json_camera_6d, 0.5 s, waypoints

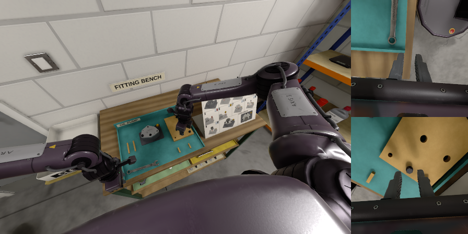R 44 85 711, -1 61 79, 42 -72 55, 28. L -240 279 530, 0 61 79, 37 74 -56, 20. Base. Camera 1489, 0 -61 -79
{"right": {"position": [0.044, 0.085, 0.711], "rotation": [-0.906, -0.340, 0.254, 0.424, -0.717, 0.553], "gripper": 0.028}, "left": {"position": [-0.240, 0.279, 0.530], "rotation": [0.929, -0.293, 0.226, 0.370, 0.738, -0.564], "gripper": 0.020}, "base": [0.000, 0.000, 0.000]}

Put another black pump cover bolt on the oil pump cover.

{"right": {"position": [0.045, 0.102, 0.731], "rotation": [-0.902, -0.345, 0.260, 0.432, -0.714, 0.552], "gripper": 0.028}, "left": {"position": [-0.240, 0.279, 0.531], "rotation": [0.929, -0.293, 0.226, 0.370, 0.738, -0.564], "gripper": 0.020}, "base": [0.000, 0.000, 0.000]}
